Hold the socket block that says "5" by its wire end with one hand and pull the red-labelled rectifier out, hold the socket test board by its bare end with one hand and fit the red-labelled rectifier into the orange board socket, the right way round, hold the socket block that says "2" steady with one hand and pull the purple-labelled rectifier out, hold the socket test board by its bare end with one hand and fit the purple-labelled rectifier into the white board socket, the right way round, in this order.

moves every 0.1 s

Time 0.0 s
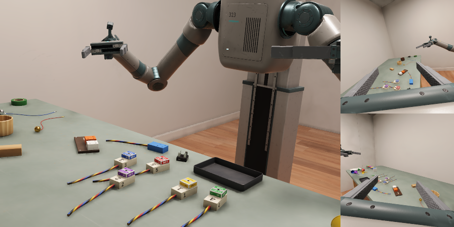C514 R436534580504507400401511497128e483574700 L557516463405507531532509594128e661564494

R501499501500500500463 L501499501
R502504494502501498500
R503510483504504496500
R506519469507507493500
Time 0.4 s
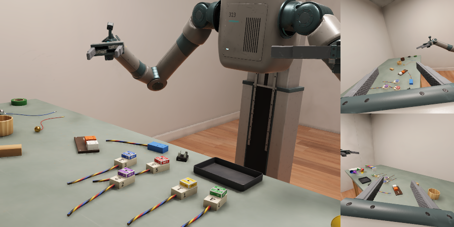C514 R437536577502510401401514500091e483573700 L557516463405507531532509594128e661564494

R509526457510509490500e487502482
R511531450513511488500e484507468
R513533446515512487500e484513453
R513533446516513488500
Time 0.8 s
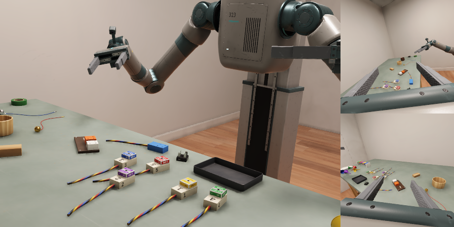C514 R441547560493525404404526514091e479575691 L557516462405507531532509594128e661564494

R513532447516514489500
R513530449516515490500
R513529452516515491500
R513528454517516492500
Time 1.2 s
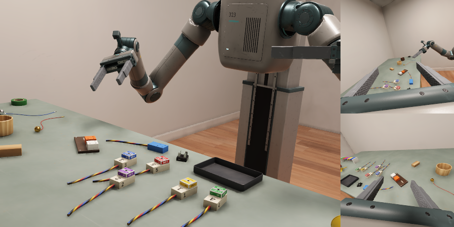C514 R446558543481544412412531535091e477582667 L557516462405507531532509594128e662564494

R512527456517516493500
R511527458517516494500
R509526461516517495500
R508523464515517496500e498492435
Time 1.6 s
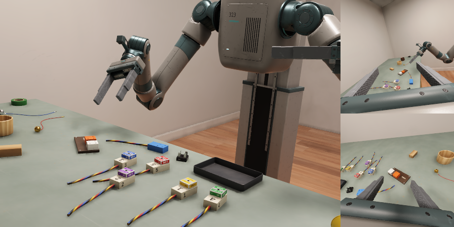C514 R450567528469561427422528556091e479584642 L557516462405507531532509594128e662564494

R508520467514516497500e471472454
R506519469514516498500e448452466
R502519470513517499500e440439466
R498519471513519500500e450438457
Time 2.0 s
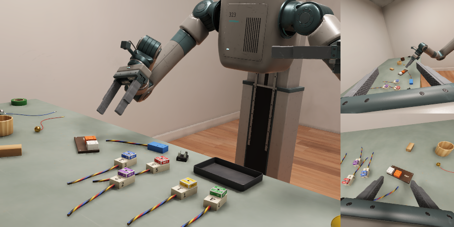C514 R452574517458572445435519574091e468572627 L557516462405507531532509594128e662564494

R496518470512520501500e467444446
R496516470512520501500e485452439
R495513469510520502500e498459438
R494509471509519503500e506464441
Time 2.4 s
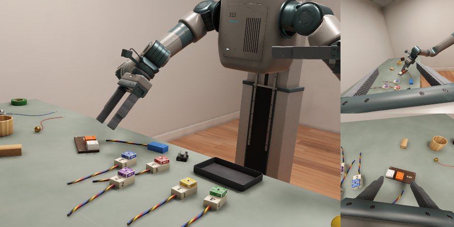C514 R451580506445577467455506589091e460555608 L557516462405507531532509594128e662564494

R495505476507516503500e507467449
R496503482505512503500e506473461
R498500490502507502500e504482477
R499499496
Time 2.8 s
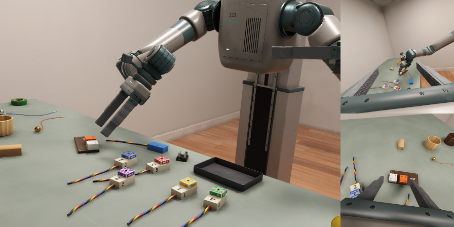C514 R450581500439576479467500594091e463546594 L557516462405507531532509594128e662564494

R500499500500501500500
L500499502
hold
R500499501
R493505501e495495502
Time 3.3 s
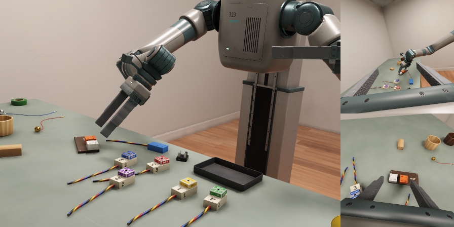C514 R450581500439576479467500595091e463545593 L557516462405507531532509594128e662564495

R484515501e488488505
R477522499499499499500e485484506
R475525498e487484504
R481520498e492488502
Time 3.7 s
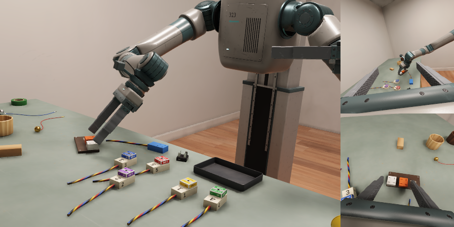C514 R443588499439577479467500594091e459541594 L557516462405507531532509594128e662564494

hold
R496504501500500500500
R499500501
hold
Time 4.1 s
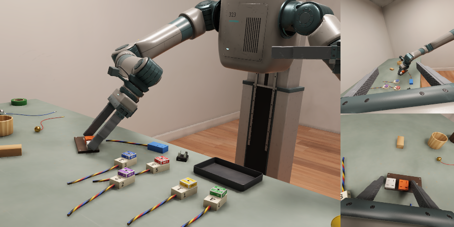C514 R441591498439577479467500594091e458539595 L557516462405507531532509594128e662564494

hold
R500498501500500500460
R500498501500500500460
R500499501500500500460
R500499501499500500490
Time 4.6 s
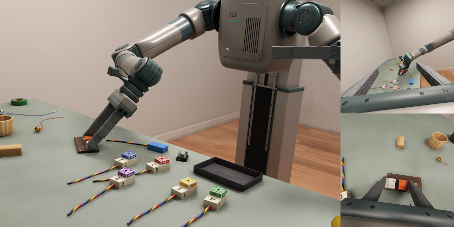C514 R441591498439577479467500594074e458539594 L557516462405507531532509594128e662564494

R500499502499500500490
R500499502500500500490
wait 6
R501498502
hold
hold
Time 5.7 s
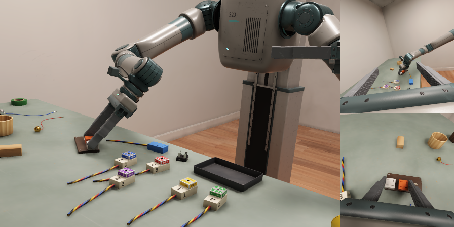C514 R441591498439577479467500594074e458539595 L557516462405507531532509594128e662564494

hold
R500485501e493483497
R501472501499499500500e486468497
R504467501500496500500e483461499
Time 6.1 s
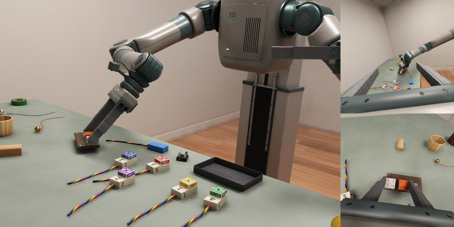C514 R441587498439576478466500594074e456535594 L557516462405507531532509594128e662564494

R508471501500491500500e484469504
R510480499500485500500
R509488498500480500500
R509493497500478500500
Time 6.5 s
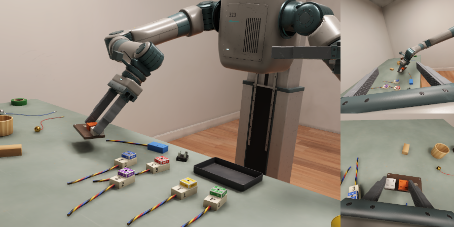C514 R444580498443576470453500588074e450526597 L557516462405507531532509594128e662564494

R510496498500477500500
R511498498500476499500
R511498498500476500500
R512498498500476500500
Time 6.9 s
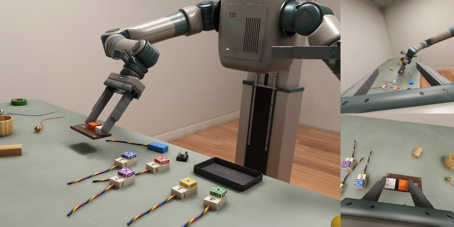C514 R447579497453577456431500573074e445525605 L557516462405507531532509594128e662564494

R513498498500476500500
R513499498500476500500
R513499498500477499500e490492520
R514499499499477499500e491491517
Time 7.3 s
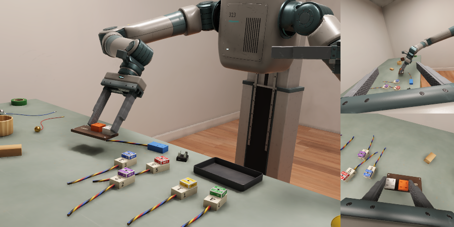C514 R452579496469577444412500548074e442523612 L557516462405507531532509594128e662564494

R514498500499477500500e492492517
R514498500500476500500e494498516
R514499500500476500500e495498514
R513500500500476499500
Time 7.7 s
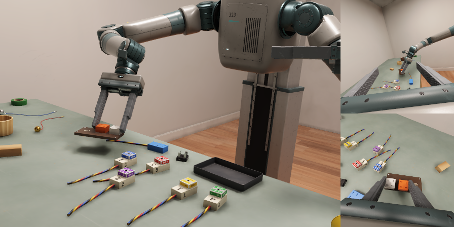C514 R456579495486577438403500523074e439522617 L557516462405507531532509594128e662564494

R513500500500476500500
R512500501500476500500
R512501501500477500500
R510501501499477500500
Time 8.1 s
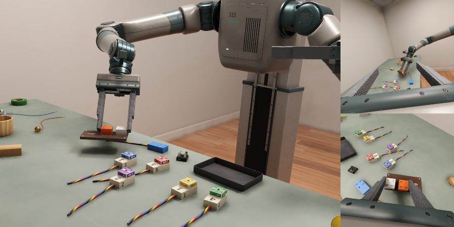C514 R461580495503577436400500495074e438519620 L557516462405507531532509594128e662564494

R509502501499479500500
R509509502499485500500
R509518502500491500500
R507525502e504512496
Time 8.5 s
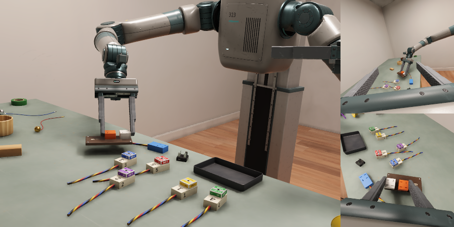C514 R463584495514577438402500479074e437519620 L557516462405507531532509594128e662564494

R504527501e505514496
R501519501e504511497
R501510501499500500515e502505498
Re501502499
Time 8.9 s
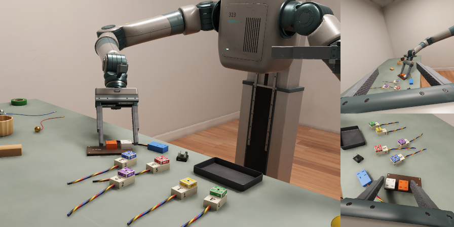C514 R464590495514577437402500478089e439522620 L557516462405507531532509594128e662564494

hold
hold
hold
hold
L493505502500498496460
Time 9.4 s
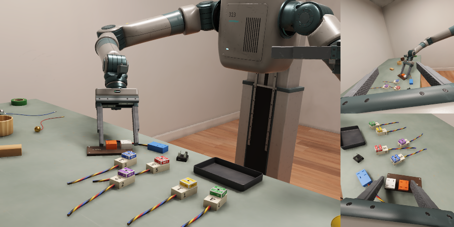C514 R464591495514577437402500478089e439522620 L557517462405507531532509594127e662564494

L486512502501495492460
L477521501502492487460
L472526501503490484460
L469530501504489481500
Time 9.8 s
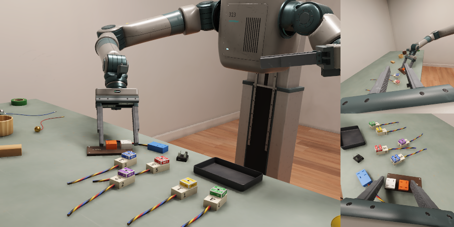C514 R464591495514577437402500478089e439522620 L550524462405520524524501597048e664561493

L468532501504489480500
L467532501504488480500
R500497501 L467533501504488480500
R500486501 L467533501504488480500e484474472
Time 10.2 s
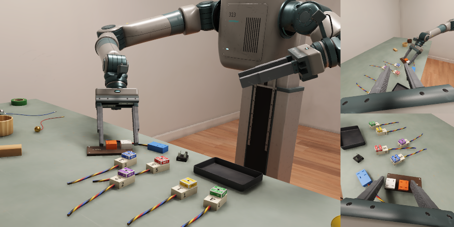C514 R464590495514577437402500478089e439522620 L538535462410541514511491599048e665552486

R501473502 L468533501504488479500e474479472
R506464503499503500500 L469532501503488479500e464485473
R514464505499508500500 L470531501503487479500
R524472507498514501500 L470531502503487479500
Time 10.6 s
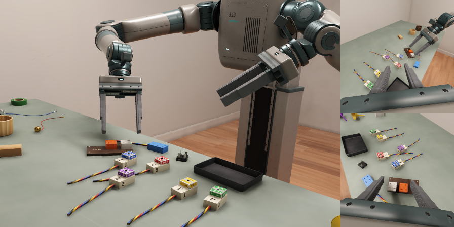C514 R467580496511576436401500483089e437518621 L528547461421561505495485599048e656546477

R532481508497519502460 L470531502503488480500
R536488506495522502460 L469531501503488480500
R537492502494523502474 L469531502504488480500
R536493495494524502500 L470530502504488479500
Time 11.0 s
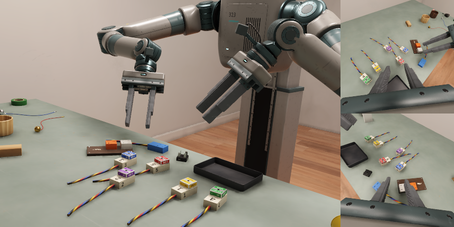C514 R478576498493573432400497507042e439523618 L517558461436577499477483596048e637547471

R536494490494524502500 L470530503503488479500
R536495485494525502500 L471529503503488479500
R536497482494525502500e538527444 L471529504503488479500
R534498479494524502500e542523442 L471529504503488479500
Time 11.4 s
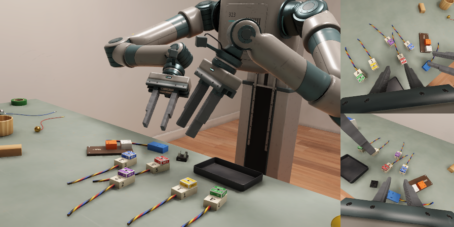C514 R490575493473569433406497535042e450533604 L507568461457590496461485591048e614547469

R531500477495524502500e543511439 L471529504503488480500
R526502474495524502500e543498438 L471529505503488480500e436487506
R521504471495524502500e543486438 L472528505504488480500e440477504
R516506468495523502500e544479440 L473527504503489480500e442471505
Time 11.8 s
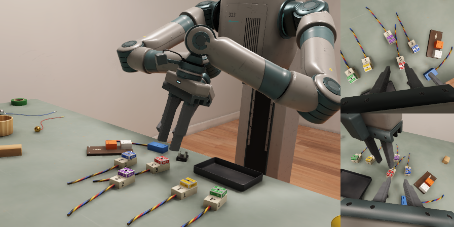C514 R499577484454564439420498559042e465535584 L497578462480598497446491584048e593543470

R512507468495522502500e545476445 L474525504503489481500e443471507
R509507473496519502500e541478454 L478521504502491484500e450474509
R506504479497515502500e534480464 L482515503502492488500
R504502487498509501500e522487478 L489509502501495493500
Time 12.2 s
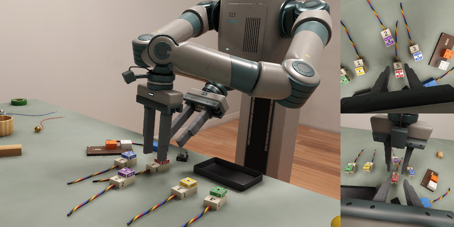C514 R501579475441561447433499574042e479527568 L491585462497600500438498578048e576535472

hold
hold
hold
hold
hold
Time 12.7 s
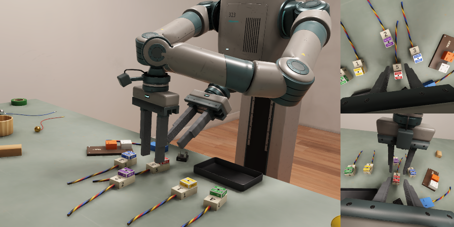C514 R502580473439560448435500576042e482525565 L489587462500600500436500577048e573534473

hold
L500498502
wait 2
R495505496e501496498 L500507502
R489511491e501490496 L501515501
R484515487e502486494 L501522501
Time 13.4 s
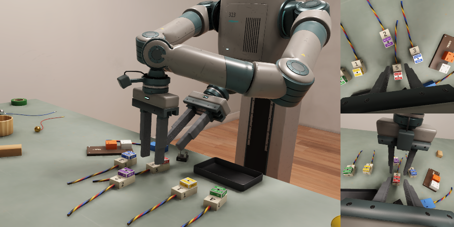C514 R501581472439560448435500576042e482524565 L489589463500600500436500577048e573535473

R482516486e503486493 L501522501499501500500
R483515487e503491495 L500516502
R484513489
R489509493
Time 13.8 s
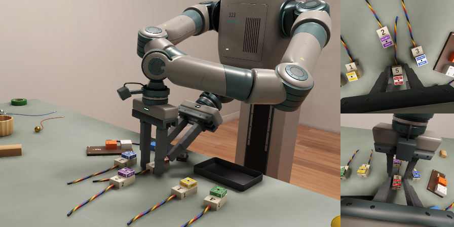C514 R495587467439560449436500576042e483521563 L489595463500600500436500577048e573537474

hold
hold
L501499501500500500460
L501499501500500500460
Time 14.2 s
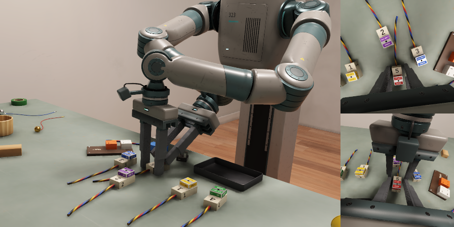C514 R494588466439560448435500576042e483521563 L489595463500600500436500577048e573538474

L500499501500500500460
hold
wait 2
R500498502499500500460
R500498502499500500460
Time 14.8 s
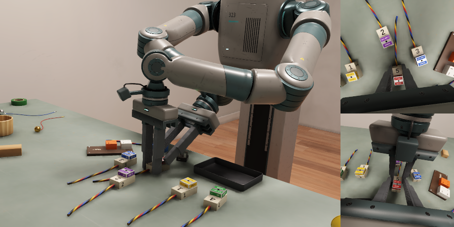C514 R494588466439560448435500576038e483521563 L489595463500600500436500577030e573537474

R500499502500500500462
R501499501
hold
hold
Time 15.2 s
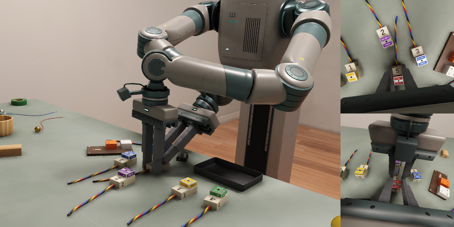C514 R494588466439560448436500576028e483521563 L489595463500600500437500577030e573537474

R500497502496500498500 L501500501
R500496502494500496500 L500502501
R500495502497500498500
R501495501503500502500
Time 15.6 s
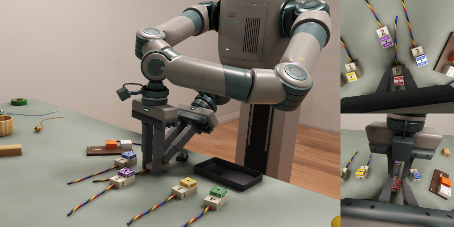C514 R493588466441560447436504576028e481522564 L489595463500600500436500577030e573537474

R502495500507500506500
R503495499509500507500 L501502501
R502495500503499503500
R501495502497499498500
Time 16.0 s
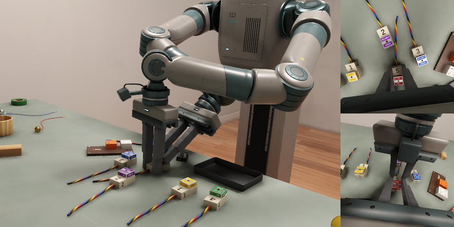C514 R494588466437561451436496576028e485520562 L490595462500600500436500577030e573537474

R499494503491499495500
R499494503490500493500
R500495502495500497500
R502495500502500503500
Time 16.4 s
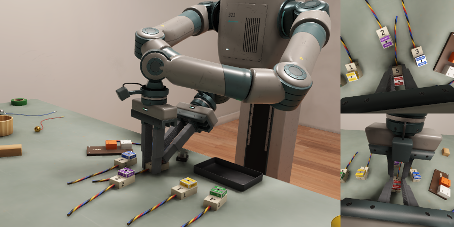C514 R493587466441560447436505576028e481522565 L489595463501600500436501577030e573537474

R503495499507500507500 L501503501500500501500
R503495499509500508500
R502495501504499504500
R500495502497499498500
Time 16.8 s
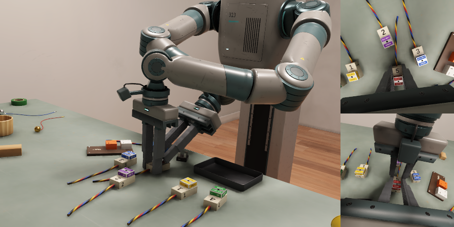C514 R494587466437560451436495576028e485520562 L489595462500600501436500577030e573537474

R499495504491499494500
R499495504490500493500
R501495502495500497500
R502495500502500503500e507493493
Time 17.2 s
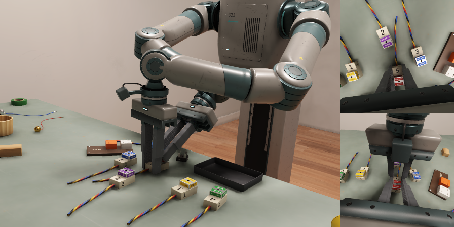C514 R493587466441561447436505576028e480522565 L489595463501600500436500577030e573537474

R504493500507500507500e515491487
R504493500509500508500e518492486
R502493501503500504500e507497495
R501493503497499498500e494501504
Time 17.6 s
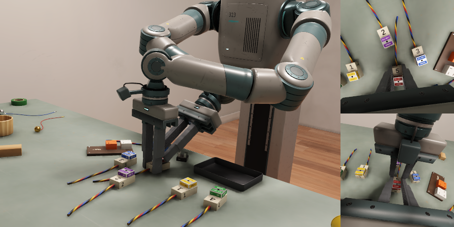C514 R494586466437560451436496577028e485519561 L489594462500600501436500577030e573537474

R500494504491499494500e485502510
R500494504490500493500
R501494502495500498500
R503494500502500503500
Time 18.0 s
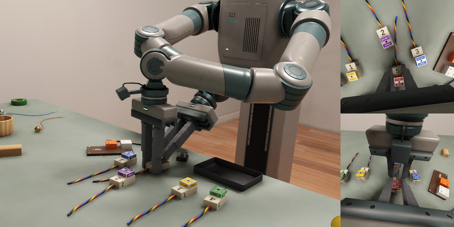C514 R493586466441560446436505576028e480520564 L489594463501600500436500577030e573537474

R504494499507500507500
R504494499509499507500
R502494501503499503500
R501493503496499498500
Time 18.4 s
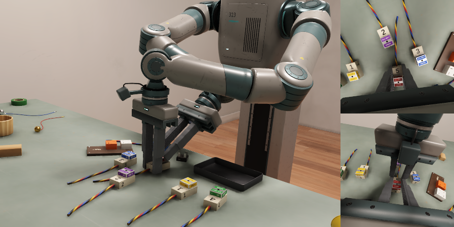C514 R494585466437560451436495576028e485519561 L489594462501600500436500577030e573537474

R500494504491500494500
R500494504490500493500
R500497503497500497500 L501500502
R500497501503500502500 L501499501
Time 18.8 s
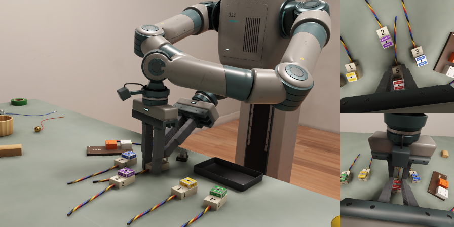C514 R494584466441560445435506576028e480519564 L489595463499600499436500577030e573537474

R500497500505500504500
hold
hold
hold
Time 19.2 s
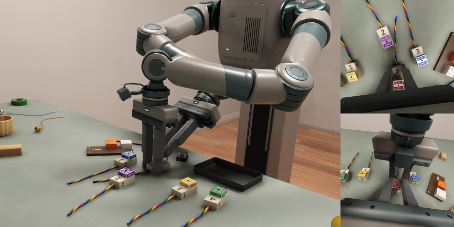C514 R494583466439560448435500576028e482518563 L489595462500600500436500577030e573537474

R506489508 L500498502500500500518
R511481514500499500500
R506476521500494500500
R494481525500488500500 L501496501
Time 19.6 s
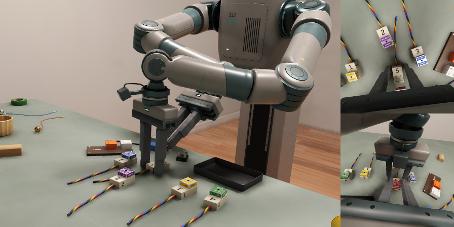C514 R496578470441560446432500574028e479516564 L489595462500600500436500577048e573537474

R481486527500483500500e450481537 L500486501
R474491529500479499500e444480547 L498473503
R470493531500478499500e443481555 L490463508499503500500
R470494532500477500500e445480560 L479459516499507501500
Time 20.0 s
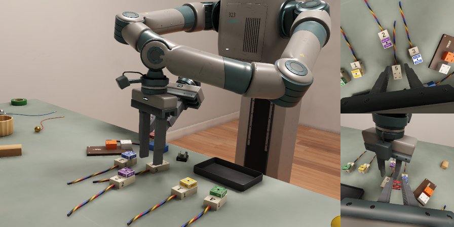C514 R487575479455560434417500556028e461509577 L487587463499600500438500578048e572534473

R470496533500476500500 L465466526499511502500
R469497533500476500500 L453474533499514503530
R469499533500476499500 L446484537498517503500
R469499533500477499500 L443491539498518504500
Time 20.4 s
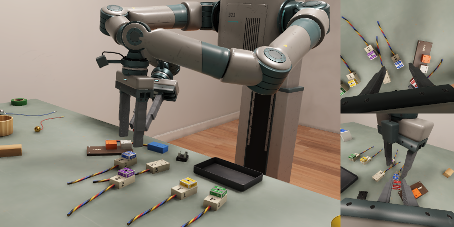C514 R478575488472560425406500535028e445504598 L474579472497600499449499586078e560528478

R470500533500477499500e470490569 L443496540498518504500
R471501534500476500500e476495567 L443500540498517504500
R471502534500476500500e481498564 L444504539498517504500
R471504533500476500500e485494559 L448508537498516504500
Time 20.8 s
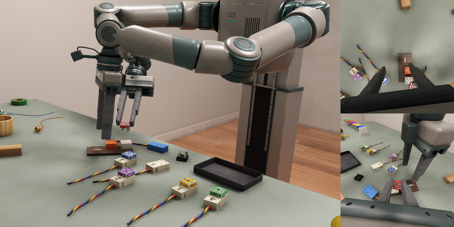C514 R466576500496561420400500505028e435501621 L452579485493600498470500595078e544523489

R472506532500477500500e490487545 L461515527499512504500
R474506530500478500500e494475528 L476521516499507503500
R479506525500482500500 L490518506
R483503519499486500500
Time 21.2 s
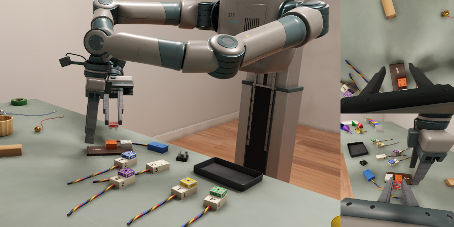C514 R457578509515560422402501481028e431496634 L443585491490599497478500598078e535523498

R490501512 L501503500
R495500506500496500500
hold
hold
